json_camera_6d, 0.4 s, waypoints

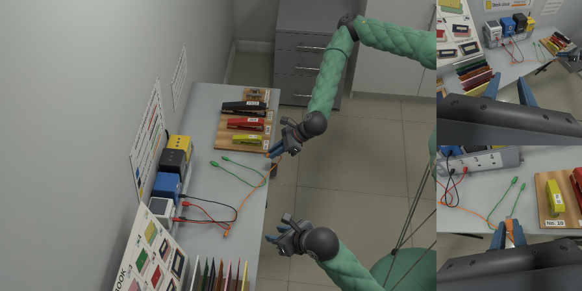R 202 29 2218, -70 52 49, -5 -72 69, 16. L 165 256 1702, -50 1 87, 76 -49 43, 36. Base. Camera 1724, -3 -69 -72
{"right": {"position": [0.202, 0.029, 2.218], "rotation": [-0.708, -0.461, -0.535, -0.051, -0.723, 0.689], "gripper": 0.016}, "left": {"position": [0.165, 0.256, 1.702], "rotation": [-0.428, -0.872, -0.239, 0.755, -0.490, 0.435], "gripper": 0.036}, "base": [0.000, 0.000, 0.000]}

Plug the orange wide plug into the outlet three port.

{"right": {"position": [0.225, -0.017, 2.262], "rotation": [-0.710, -0.503, -0.493, 0.036, -0.725, 0.688], "gripper": 0.000}, "left": {"position": [0.165, 0.255, 1.701], "rotation": [-0.428, -0.872, -0.238, 0.755, -0.490, 0.436], "gripper": 0.036}, "base": [0.000, 0.000, 0.000]}
